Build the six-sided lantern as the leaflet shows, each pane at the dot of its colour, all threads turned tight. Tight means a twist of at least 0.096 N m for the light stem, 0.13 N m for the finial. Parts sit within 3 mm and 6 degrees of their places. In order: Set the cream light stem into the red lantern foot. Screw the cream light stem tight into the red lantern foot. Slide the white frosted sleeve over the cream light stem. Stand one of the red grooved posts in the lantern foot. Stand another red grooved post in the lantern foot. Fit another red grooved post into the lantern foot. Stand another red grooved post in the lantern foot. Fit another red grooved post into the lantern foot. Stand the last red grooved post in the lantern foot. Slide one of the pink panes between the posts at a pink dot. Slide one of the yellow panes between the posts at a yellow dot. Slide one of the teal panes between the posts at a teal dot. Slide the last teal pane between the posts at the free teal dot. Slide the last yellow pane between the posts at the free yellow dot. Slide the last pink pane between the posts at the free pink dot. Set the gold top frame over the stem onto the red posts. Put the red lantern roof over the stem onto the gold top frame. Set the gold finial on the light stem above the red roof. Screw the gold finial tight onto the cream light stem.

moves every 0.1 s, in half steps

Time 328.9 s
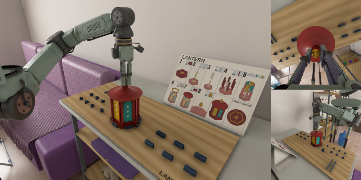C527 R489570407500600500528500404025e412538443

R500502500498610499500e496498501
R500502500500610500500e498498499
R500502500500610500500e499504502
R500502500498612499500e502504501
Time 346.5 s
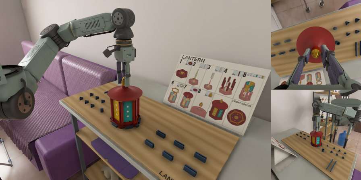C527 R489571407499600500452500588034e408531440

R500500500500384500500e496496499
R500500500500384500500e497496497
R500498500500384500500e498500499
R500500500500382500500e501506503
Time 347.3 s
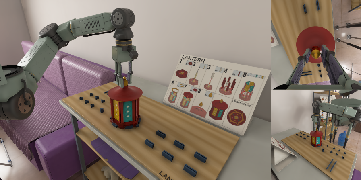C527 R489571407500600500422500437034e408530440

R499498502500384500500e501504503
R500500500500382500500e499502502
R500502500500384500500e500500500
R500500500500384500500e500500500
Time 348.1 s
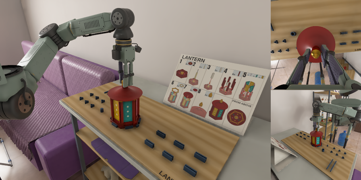C527 R489571407500600500569500428034e407531440

R500500500500384500500e501498498
R500500500500384500500e499494497
R500500500500384500500e501498498
R500500500500384500500e504506501
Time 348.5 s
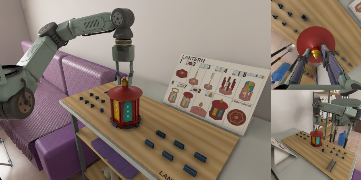C527 R489571407500600500600500502034e407530439

R500500500500390500500e501498498
R500500500499428502500
hold
R500500500500496500500
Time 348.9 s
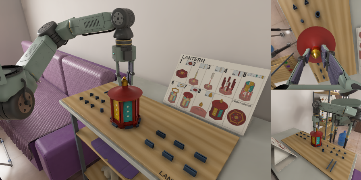C527 R489571407500600500590501543034e407529439

R500500500500500500481
hold
hold
hold
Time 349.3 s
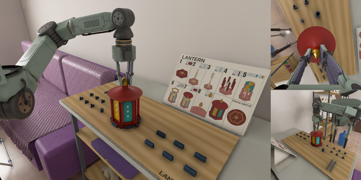C527 R489571407499600500590501543025e407529439

hold
hold
hold
hold
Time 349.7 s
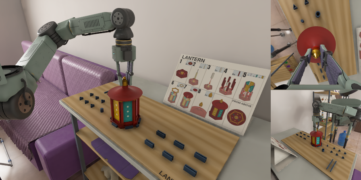C527 R489571407499600500590501543025e407529439

R502500501501546498500
R502500501501592498500
R502500501501616498500e526556522
R502500501499618497500e521550518
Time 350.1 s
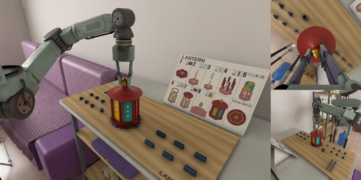C527 R489571407499600500598501482025e410535442

R500500500499616497500e510524508
R500500500499616497500e497502501
R500500500498616499500e499504502
R502500501498618499500e500500500
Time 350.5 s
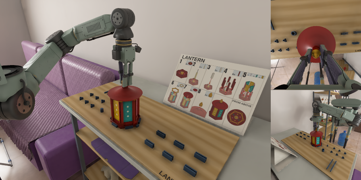C527 R489571407499600500554501416025e411538443

R501500498498618499500e503510503
R501500498498616499500e499504502
R500500500498616499500e501508503
R500500500498616499500e499504502
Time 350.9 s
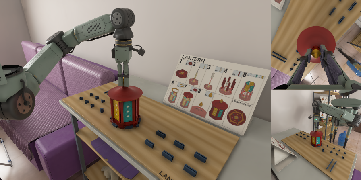C527 R489571407500600501476501403025e412539443

R500500500497616501500e498498499
R500500500497618501500e502502501
R500500500497616501500e498498499
R500500500499616502500e502502501
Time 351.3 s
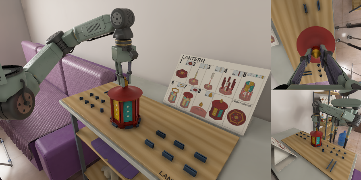C527 R489572407500600500417501444025e411539443

R500500500499616502500e500500500
R500500500499618502500e500498500
R500500500499616502500e502500501
R500500500499614502500e501496498
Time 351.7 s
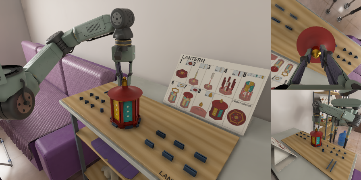C527 R489572406501600500405501532025e411539443

R500500500499616502500e503500499
R499500502500618500500e501498498
R499500502502618501500e501496498
R500500500502616501500e506502500
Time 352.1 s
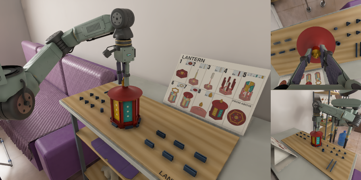C527 R489572406500600499459501591025e411539443

R500500500502618501500
R502500501502612501500e515522505
R502500501500570500500
hold
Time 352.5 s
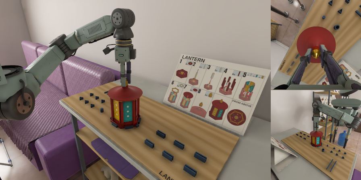C527 R489572407500600499521501598025e413543444

hold
hold
R500500500503500499510
R500500500503500499509
hold
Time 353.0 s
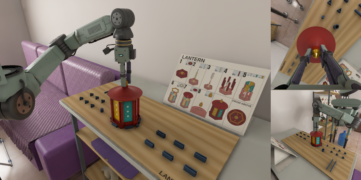C527 R489572406500600500521500598029e413543444

hold
hold
hold
R500500500500476500500
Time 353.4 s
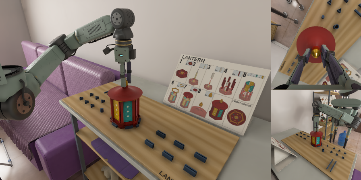C527 R489572406500600500520500598034e413542444

R500500500500432500500e482466491
R499500502500398500500
R500498500500384500500
R500500500498382499500
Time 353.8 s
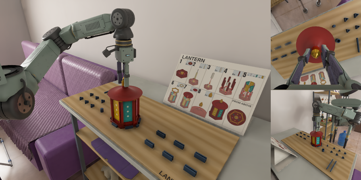C527 R489572407500600501461499592034e409534441

R500500500498384499500e487474489
R500500500500384500500e493488495
R500500500500384500500e499494497
R500500500500382500500e500500500
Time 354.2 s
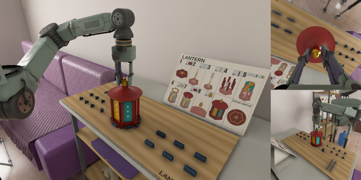C527 R489572407500600500403500525034e408530440

R500500500500382500500e499496497
R500500500500382500500e501498498
R500500500500384500500e503506503
R500500500500384500500e502502501
